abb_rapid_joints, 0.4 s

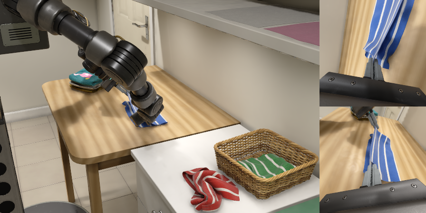R joints 55 51 -110 90 -1 23 -162, 448 -203 51, 15 84 -52, 92 7 39, 2. L joints 54 24 -110 106 4 -66 13, 479 45 61, 65 -26 -72, -74 3 -68, 2. Torso joints 864. Camera -36 -1467 691, 37 83 -40, 91 -42 -2
T_ROB_R: MoveAbsJ [54.7,50.8,-110.1,89.6,-1.1,22.9,-162.4], vmax, fine, tool0;
T_ROB_R: g_MoveTo 1.9;
T_ROB_L: MoveAbsJ [53.9,23.7,-110.5,106.4,4.1,-66.1,13.4], vmax, fine, tool0;
T_ROB_L: g_MoveTo 1.9;
Set_torso [864.1];

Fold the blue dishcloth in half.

T_ROB_R: MoveAbsJ [56.7,51.7,-107.9,90.4,-3.2,22.9,-155.8], vmax, fine, tool0;
T_ROB_R: g_MoveTo 0.4;
T_ROB_L: MoveAbsJ [45.3,22.1,-86.8,106.7,-21.9,-76.0,14.6], vmax, fine, tool0;
T_ROB_L: g_MoveTo 0.0;
